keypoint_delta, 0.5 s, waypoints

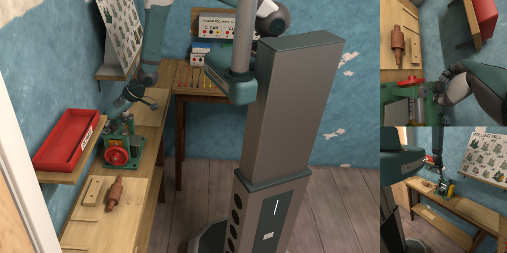R -260 700 981, -21 92 32, -83 0 -56, 41, tips 15 19 124, 24 74 126, 6 74 125. Base. Camera 890, 1 58 81, 100 -2 0

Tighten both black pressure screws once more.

R501500500491500494508500506t500505500i500493500m501496500 B500500500
